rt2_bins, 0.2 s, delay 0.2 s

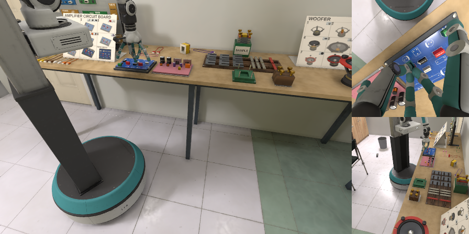R 430 45 865, 1 0 -100, 83 56 0, 2, tips 0 -8 147, 98 -32 140, 6 8 147, -6 7 147, -98 -31 140. Base. Camera -81 -889 1239, 52 58 -63, 74 -67 -1

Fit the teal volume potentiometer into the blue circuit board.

0 127 129 121 128 128 128 255 128 128 128 128 128 128 128 128 128 128 128 128 128 128 128 128 128 128
